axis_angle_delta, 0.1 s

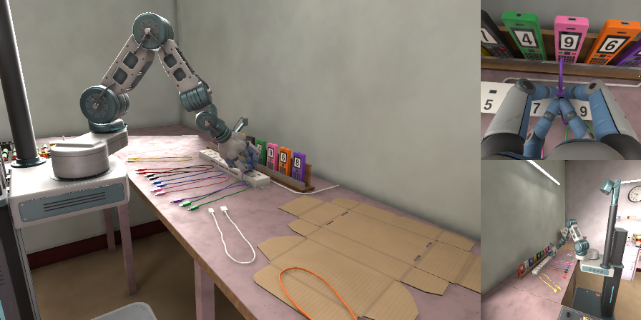R 601 -32 55, 66 1 -75, -49 -75 -44, 9, tips 0 -21 155, 19 0 155, 0 7 151, -10 0 152. Base. Camera -40 -921 416, 54 79 -30, 83 -56 1

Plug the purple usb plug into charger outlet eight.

position: 0.0 0.0 -0.8; rotation: 0.14 0.99 -0.04 0.2; gripper: 0.0; thumb: -0.1 1.9 -1.0; index: -2.1 -0.7 -1.2; middle: 0.0 -1.6 -1.1; ring: 1.8 0.0 -1.2
base: 0.0 0.0 0.0
